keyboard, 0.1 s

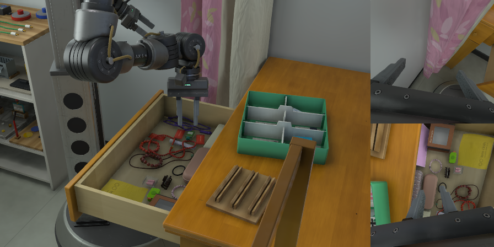R 9 691 1079, 1 96 -29, -100 1 1, 32. L -139 687 1736, 77 64 2, 1 2 -100, 110. Base. Camera 1526, 0 54 84, 100 0 0

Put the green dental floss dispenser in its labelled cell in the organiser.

R> a14 f17 s11 k1 e3
